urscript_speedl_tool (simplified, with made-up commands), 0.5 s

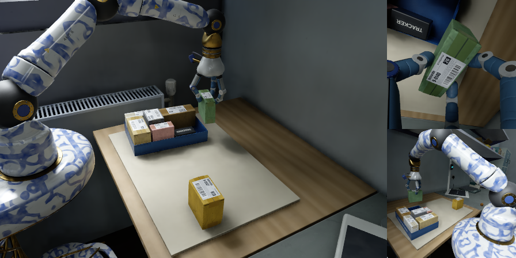R 64 462 944, 0 100 1, 97 -1 23, 45, tips 0 -33 146, 25 15 145, -25 15 145. Base. Camera 636, 1 53 85, 100 -2 0

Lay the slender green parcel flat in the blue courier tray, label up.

speedl(in_tool([0.048, -0.051, 0.001, -0.01, 0.00, -0.26]), a=5)
rq_move(204)
set_thumb([0.000, 0.000, 0.000])
set_index([-0.006, 0.003, -0.002])
set_middle([0.004, 0.002, 0.000])
set_base([0.000, 0.000, 0.000])
